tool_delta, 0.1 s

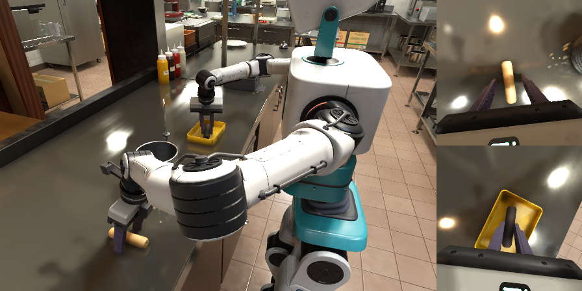R -39 595 1099, 0 97 25, 100 0 -3, 26. L -227 603 518, -25 97 9, 33 0 94, 70. Base. Camera 620, 1 52 85, 100 -2 0

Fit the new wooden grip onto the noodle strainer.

R499500504500501500526 L500500501500500500460 B500500500
